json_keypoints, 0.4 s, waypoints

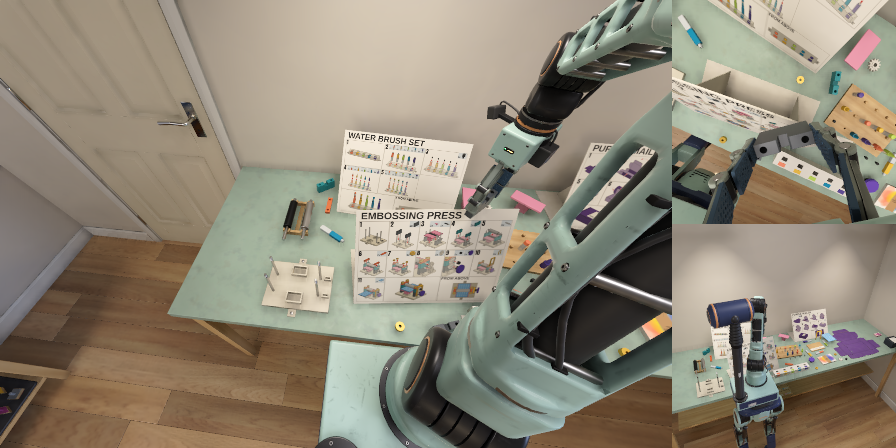R 428 -159 329, 1 -1 -100, 67 -74 1, 75. Base. Head 6 53. Camera -6 143 756, 60 6 -80, 11 -99 0
{"arm": {"points": [426.5, -157.8, 448.9, 395.6, -123.9, 328.2, 459.5, -194.3, 329.6]}, "base": [0.0, 0.0, 0.000], "head": [0.106, 0.926]}

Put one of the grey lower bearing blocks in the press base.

{"arm": {"points": [428.7, -2.5, 449.1, 393.7, 21.9, 328.8, 465.8, -26.9, 329.4]}}
